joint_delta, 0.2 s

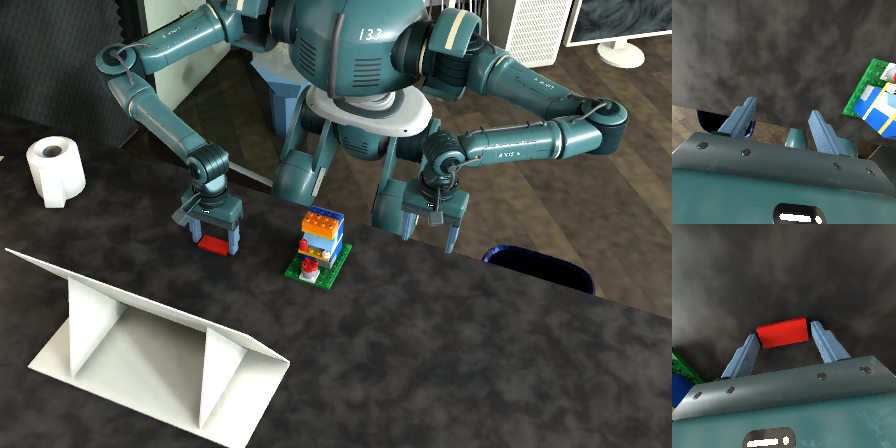R joints 77 37 -93 104 -103 82 68, 432 -135 13, 0 0 -100, 0 -100 0, 73. L joints 92 72 -92 128 90 -89 56, 353 283 122, 1 0 -100, 1 -100 0, 74. Torso joints 285. Base. Camera 1390 462 1169, -67 -24 -70, -37 93 4

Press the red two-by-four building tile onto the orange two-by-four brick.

R500500500500500500500460 B500500500
